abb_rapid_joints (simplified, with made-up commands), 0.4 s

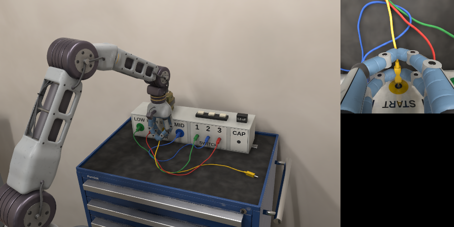R joints 14 30 92 0 59 -104, 853 -139 57, -1 0 -100, -1 100 0, 0, tips 19 -4 146, 18 5 147, -18 11 145, -18 -10 145. Torso joints 402. Camera -199 -690 737, 81 39 -44, 40 -91 -6
MoveAbsJ [13.8,29.7,91.7,0.1,59.0,-104.4], v10, fine, tool0;
g_MoveTo 0.0;
Set_thumb [18.7,-3.6,145.6];
Set_index [18.4,4.9,147.1];
Set_middle [-18.4,10.9,145.4];
Set_ring [-18.4,-9.8,145.3];
Set_torso [401.8];

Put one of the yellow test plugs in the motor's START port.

MoveAbsJ [13.6,30.4,90.6,0.1,59.4,-104.2], v20, fine, tool0;
Set_thumb [18.6,31.6,118.1];
Set_index [18.4,-44.9,99.6];
Set_middle [-18.4,-36.1,106.3];
Set_ring [-18.4,36.9,106.3];
